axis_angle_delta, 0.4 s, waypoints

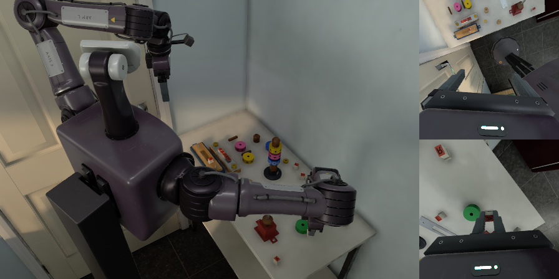R 464 -367 85, 1 0 -100, -86 -51 0, 17. L 321 138 585, 0 0 -100, -70 -71 0, 110. Base. Camera -278 -589 1227, 53 49 -69, 64 -76 -5

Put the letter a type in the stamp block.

right position: 4.0 8.3 0.9; rotation: 0.00 0.01 1.00 31.9; gripper: 0.0
left position: 0.2 0.1 -0.1; rotation: -0.58 0.80 0.15 0.1
base: 0.0 0.0 0.0
